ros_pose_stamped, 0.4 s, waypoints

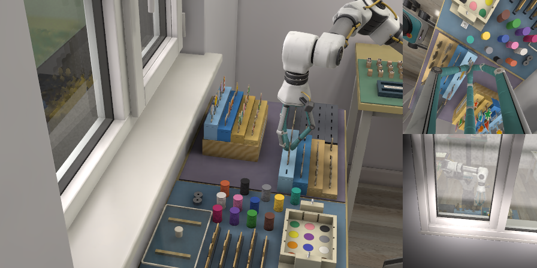R 596 184 127, 0 0 -100, 99 10 0, 0, tips 0 -8 199, 5 3 199, -3 3 200. Base. Camera 453 1395 937, 26 -80 -54, -95 -31 0
pose: {position: {x: 0.5964, y: 0.1843, z: 0.1272}, orientation: {x: 0.671, y: 0.742, z: -0.001, w: 0.001}}
gripper: {position: 0.0000}
thumb: {thumb_x: 0.0000, thumb_y: -0.0081, thumb_z: 0.1991}
index: {index_x: 0.0049, index_y: 0.0028, index_z: 0.1994}
middle: {middle_x: -0.0032, middle_y: 0.0026, middle_z: 0.1996}
base: {forward: 0.0000, left: 0.0000, turn_left: 0.000}

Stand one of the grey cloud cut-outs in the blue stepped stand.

pose: {position: {x: 0.5968, y: 0.1849, z: 0.0957}, orientation: {x: 0.671, y: 0.742, z: 0.001, w: -0.001}}
gripper: {position: 0.0114}
thumb: {thumb_x: 0.0000, thumb_y: 0.0050, thumb_z: 0.1944}
index: {index_x: -0.0110, index_y: -0.0066, index_z: 0.1918}
middle: {middle_x: 0.0147, middle_y: -0.0084, middle_z: 0.1911}
base: {forward: 0.0000, left: -0.0001, turn_left: 0.000}
